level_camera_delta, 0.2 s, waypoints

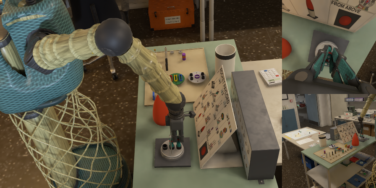R 9 1230 1045, -1 100 0, -6 0 -100, 14. Base. Camera 1349, -9 67 74, 99 13 0

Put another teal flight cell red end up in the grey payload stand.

R500505500500500500486 B500500500
